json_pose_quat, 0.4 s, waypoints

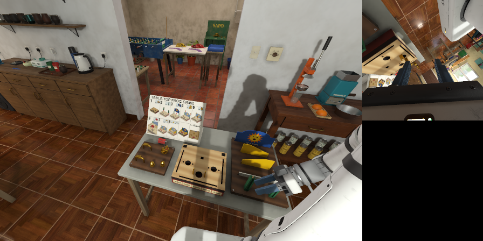R 311 -87 222, -10 76 -65, -85 27 45, 50. Base. Camera 8 164 760, 76 12 -63, 16 -99 0
{"arm": {"position": [0.311, -0.087, 0.222], "rotation": [0.168, -0.464, 0.779, 0.386], "gripper": 0.050}, "base": [0.000, 0.000, 0.000]}

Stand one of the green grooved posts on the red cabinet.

{"arm": {"position": [0.299, -0.082, 0.213], "rotation": [0.029, -0.506, 0.793, 0.338]}}
